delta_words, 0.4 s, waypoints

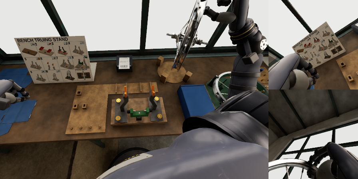R 199 145 395, -93 0 37, 0 -100 0, 6, tips 14 34 124, 24 55 125, 6 55 125, -10 42 56, -22 42 51. L -418 396 222, -4 98 21, 21 21 -96, 0, tips 10 -46 122, 22 -49 125, 6 -44 68, -10 -41 61, -22 -40 55. Base. Head -27 57. Camera 692, 0 84 55, 100 0 0

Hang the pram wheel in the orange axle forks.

R left 131 down 12 near 87 ccw 16 close 6t503521493i498495498m499492496r500499501l500500500 L right 0 open 1t502500500i500501500m500500500r500500500l500500500 B500500500 E501500
